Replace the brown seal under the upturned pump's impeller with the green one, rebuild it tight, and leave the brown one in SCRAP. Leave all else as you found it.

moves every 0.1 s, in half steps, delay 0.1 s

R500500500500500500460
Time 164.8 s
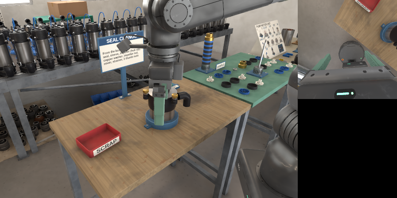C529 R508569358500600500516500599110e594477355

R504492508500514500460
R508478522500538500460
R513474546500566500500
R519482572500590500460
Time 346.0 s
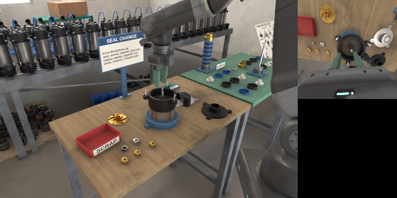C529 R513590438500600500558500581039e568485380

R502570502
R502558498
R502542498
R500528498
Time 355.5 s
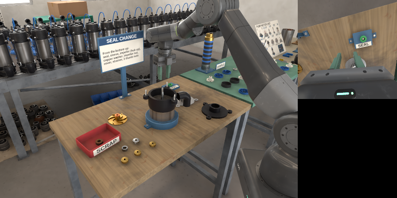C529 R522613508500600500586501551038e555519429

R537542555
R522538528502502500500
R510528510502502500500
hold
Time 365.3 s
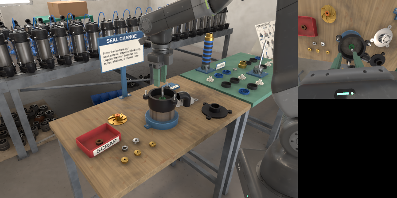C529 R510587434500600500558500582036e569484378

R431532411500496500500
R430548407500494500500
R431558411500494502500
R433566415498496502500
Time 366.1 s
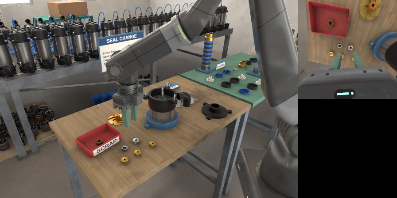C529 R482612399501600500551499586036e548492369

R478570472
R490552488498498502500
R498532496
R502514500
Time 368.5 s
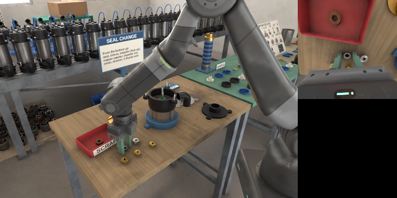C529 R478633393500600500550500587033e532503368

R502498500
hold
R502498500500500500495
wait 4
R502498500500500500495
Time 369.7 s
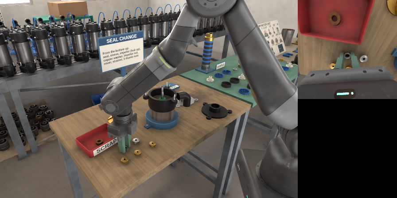C529 R478633394500600500550500587020e532503368

hold
hold
R502496500
R502480500
R504456502
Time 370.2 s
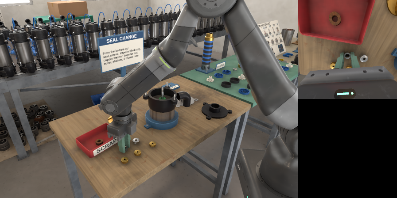C529 R478633393500600500550500587020e532503368

R512426512500502502500
R522406524500504500500
R537400545500504500500
R549402561500504500500
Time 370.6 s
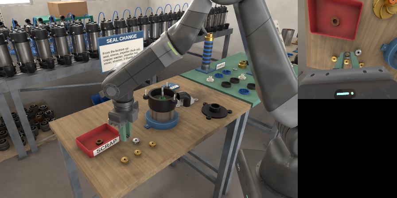C529 R480619396500600500551500586020e541496368

R561410575500506500500
R565420581500506498500
R569430585500506498500
R571438589
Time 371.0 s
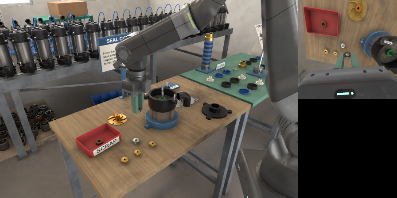C529 R492599411500600499554501584020e557488372

R575448591502504500500
R575458591502506500500
R565480579
R549500561500504498500
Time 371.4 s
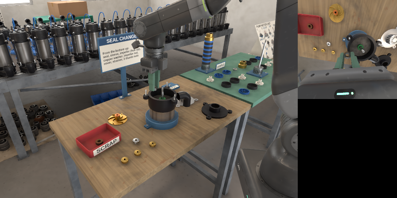C529 R507588431499600500557501582020e567484377

R529516534
R514520514502502500500
R504514502
hold
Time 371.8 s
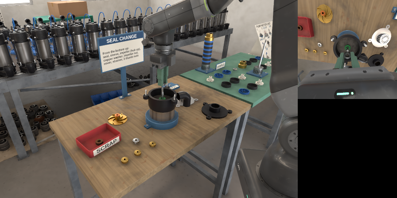C529 R514590440500600500559500581020e568485381

R500500498
hold
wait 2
R502506498
R500516498
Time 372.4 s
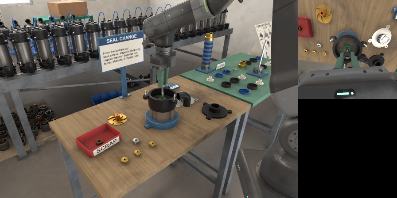C529 R514591440500600500559500581020e568485381

R500522498
R500526498
R502530498
R502534498
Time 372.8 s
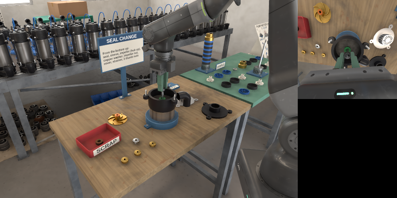C529 R514597440500600500559500581020e566486382

R502534500
R500530500
R502524498
R502518498
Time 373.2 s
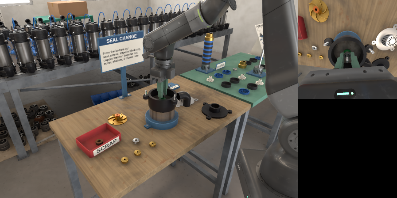C529 R514604440500600500559500581020e563488385

hold
R500502498
hold
hold
R500498498
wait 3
R502498500500500500516
hold
hold
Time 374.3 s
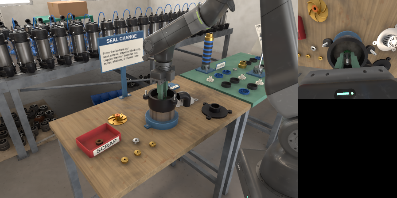C529 R514605440500600500559500581020e562489385

hold
hold
hold
R502492498
R500474498
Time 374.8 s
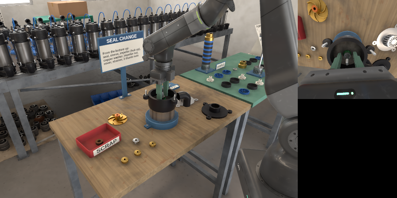C529 R514605440500600500559500581036e562489386

R500456498
R502442496
R498436498
R484438500500502500500
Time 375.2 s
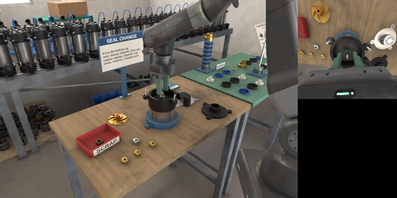C529 R514597440500600500559500581036e565486383

R460452499500504500500
R426472501500506500500
R398494502500508500500
R384516504500510500500
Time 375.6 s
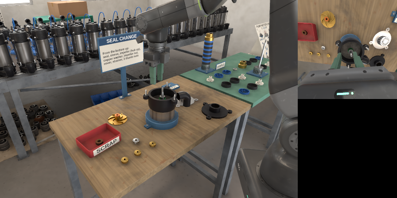C529 R505587440500600500561500579036e564487382

R384536502500510500500
R390556502500510500500
R402574502500508502500
R418590503500508502500
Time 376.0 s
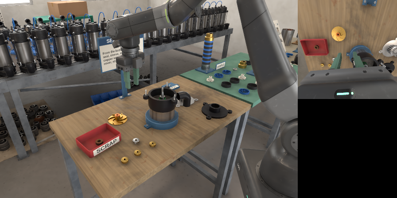C529 R481594441501600500567500575036e546498387

R440596501500510502500
R462594499500508502500
R482578500500506502500
R494554500
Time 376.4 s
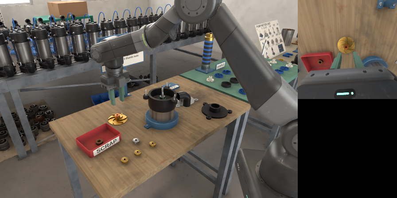C529 R467614442500600499571500570036e531511392

R500532500
R502514500
hold
R502498498
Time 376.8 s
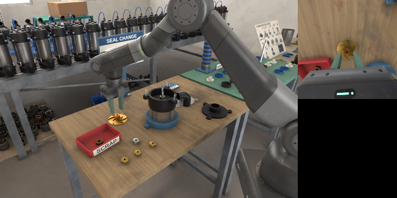C529 R466622442500600499572500569036e528515393

hold
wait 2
R502510498
R502522498
R502528498
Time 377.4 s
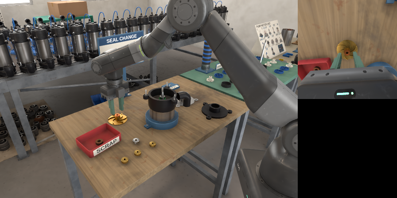C529 R466624442500600499572500569036e528515393

R502526498
R502520498
R500514498
R500508498
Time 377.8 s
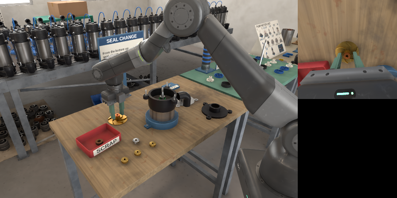C529 R466629442500600499572500569036e526518394

hold
hold
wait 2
R502498500502500500464
hold
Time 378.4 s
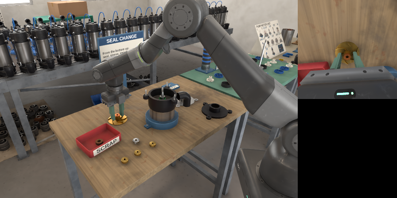C529 R466630442500600500572500569036e525519394

hold
hold
hold
hold
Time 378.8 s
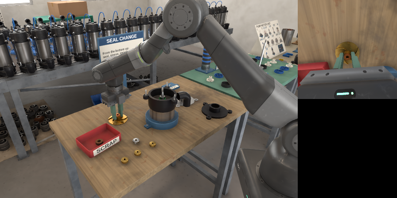C529 R466630442500600500572500569023e525519394

R502494498
R502484498
R500468498
R502450498500496500500
R502434498500492500500
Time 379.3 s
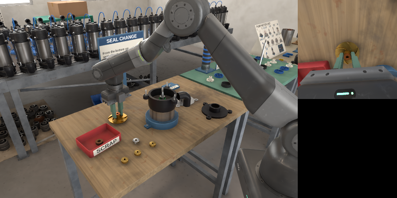C529 R466628442500600500572500569023e526517394

R506420498500488500500
R510412498500486500500
R516406498500484500500
R522406498500484500500
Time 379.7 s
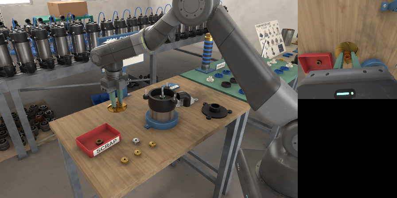C529 R467612442500600500566500575023e532510391

R532410497500484500500
R542416497500482500500
R558426495500482500500
R570438495500484500500
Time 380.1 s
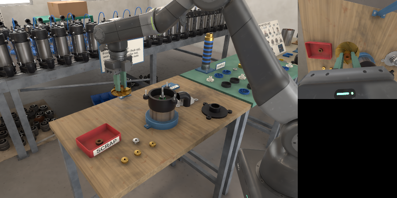C529 R473593441500600500556500583023e541501388

R582452495500484500500
R588466495500484500500
R592478494500484498500
R592488496500484498500
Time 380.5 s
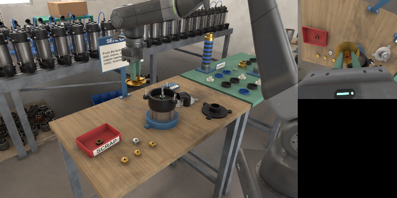C529 R490583441499600500545500589023e555491384

R588500495500484500500
R580508495500486500500
R562516495500488500500
R544520497500490500500
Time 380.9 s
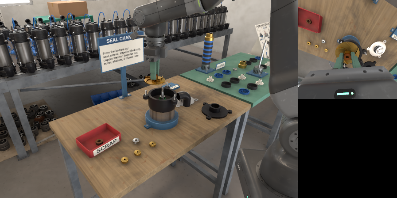C529 R508583440500600500535500594023e567485380

R524522496500494498500
R512518498
R504510498502498500500
hold
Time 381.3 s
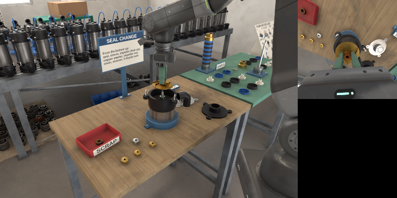C529 R514588440500600500530500595023e569484380

R500496496500500500500
hold
hold
hold
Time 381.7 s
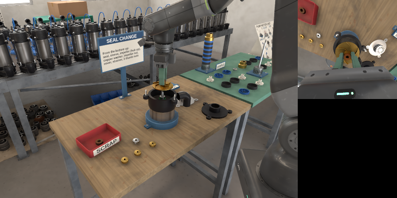C529 R514589440500600500530500595023e569484380

hold
R502500498
R502504498500498500500
R502508498500496500500
R502510498
R502510498
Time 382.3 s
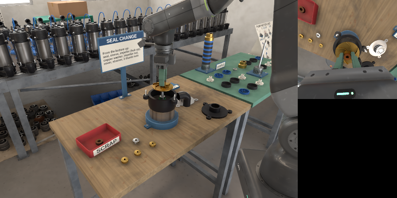C529 R514590440500600500528500596023e568485381

R500508498
R500508498
R502508498
R502508500
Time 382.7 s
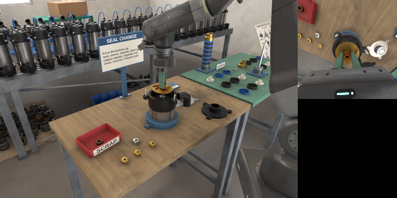C529 R514592440500600500528500596023e567485381

R502508500
R502510498
R502508496
R502508498
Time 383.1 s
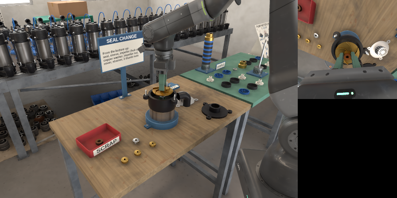C529 R514595440500600500528500596023e566486382

R500508498
R502510498
R502510498
R502510498
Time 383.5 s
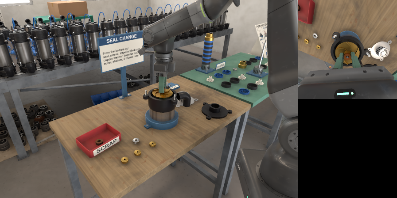C529 R514597440500600500528500596023e565486383

R502508498
R502508498
R502506498
hold
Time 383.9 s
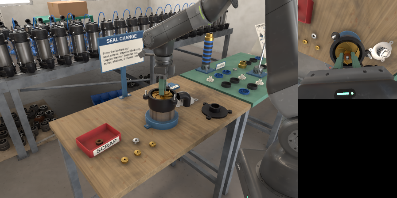C529 R514600440500600500528500596023e564487384

hold
R502500498500500500513
hold
hold
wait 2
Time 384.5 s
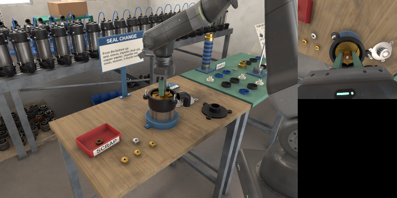C529 R514601440500600500528500596036e564487384

hold
R502492498
R502472498
R500452496
R496440490
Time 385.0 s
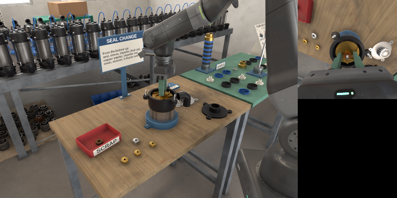C529 R514598440500600500528500596036e565487383

R484446476
R465464451
R447490427500498500500
R435516409
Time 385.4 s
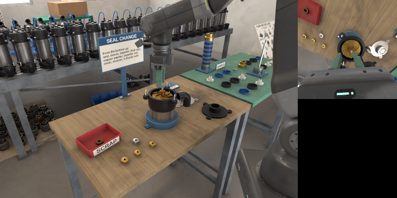C529 R510588435500600500528500596036e568484378

R434542403
R436564407
R443582419500498502500
R453598433
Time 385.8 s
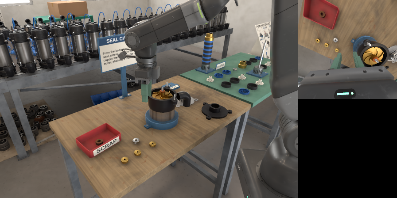C529 R497596415501600500527500596036e561486372

R465604449
R479598468498498500500
R490582484
R498558494
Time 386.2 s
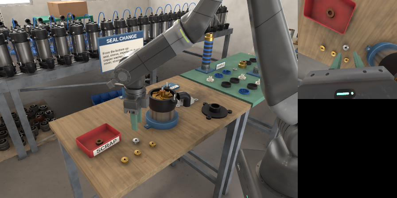C529 R488617404501600500526500597036e546493371

R500532498
R502512498
R502502500
hold
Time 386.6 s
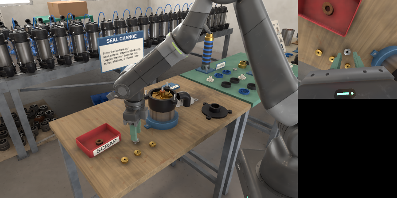C529 R488626403500600500526500597036e540497372

hold
R502516498
R502532498
R500534498
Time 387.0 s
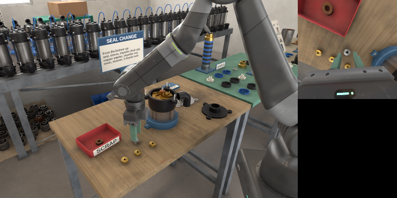C529 R488627403500600500526500597036e540498373

R502524500
R502512500
hold
hold
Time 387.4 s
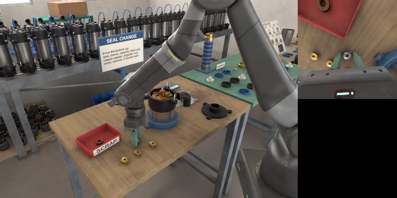C529 R488633403500600500526500597036e536501374

hold
R502498500500500500463
hold
hold
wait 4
